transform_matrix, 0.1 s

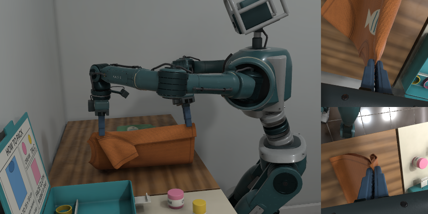R 259 203 183, -19 27 -94, -42 85 32, 3. L 537 354 184, 6 2 -100, -46 89 -1, 4. Base. Camera -26 1484 579, 28 -93 -24, -96 -28 -3
right matrix: -0.887 -0.419 -0.193 0.259 -0.458 0.848 0.266 0.203 0.052 0.325 -0.944 0.183; gripper: 0.003
left matrix: -0.884 -0.464 0.056 0.537 -0.464 0.886 0.018 0.354 -0.058 -0.010 -0.998 0.184; gripper: 0.004
base: 0.000 0.000 0.000

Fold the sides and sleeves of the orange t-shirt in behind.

right matrix: -0.888 -0.394 -0.235 0.247 -0.454 0.829 0.326 0.213 0.066 0.396 -0.916 0.205; gripper: 0.001
left matrix: -0.884 -0.464 0.058 0.526 -0.463 0.886 0.030 0.362 -0.065 0.000 -0.998 0.206; gripper: 0.001
